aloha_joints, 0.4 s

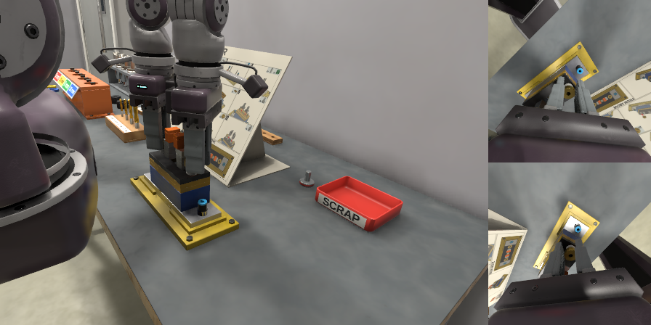R joints -29 9 29 121 1 21 -105, 306 -54 112, 0 0 -100, -73 -68 0, 23. L joints -29 11 22 129 -2 18 -17, 288 67 112, 0 1 -100, 73 69 1, 23. Torso joints 712. Base. Camera 90 -442 317, 57 71 -42, 80 -60 6
[-0.499, 0.195, 0.388, 2.259, -0.030, 0.307, -0.289, 0.25, -0.498, 0.162, 0.498, 2.111, 0.013, 0.372, -1.835, 0.25, 0.712, 0.000, 0.000, 0.000]

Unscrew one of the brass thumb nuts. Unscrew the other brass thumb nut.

[-0.498, 0.190, 0.388, 2.259, -0.019, 0.310, -0.257, 0.00, -0.497, 0.163, 0.497, 2.109, 0.014, 0.375, -1.875, 0.00, 0.711, 0.000, 0.000, 0.000]
